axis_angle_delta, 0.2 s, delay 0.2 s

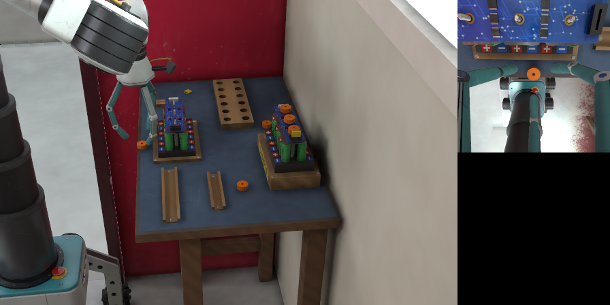R 351 -45 41, 0 0 -100, -50 -87 0, 60, tips 0 -36 199, 32 18 200, -31 18 200. Camera 410 -1320 804, 10 83 -55, 99 -12 -1

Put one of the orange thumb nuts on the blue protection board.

position: 0.1 0.0 -1.1; rotation: 0.14 0.88 -0.46 0.1; gripper: 3.6; thumb: 0.0 1.3 0.0; index: -1.2 -0.6 0.0; middle: 1.1 -0.6 0.0
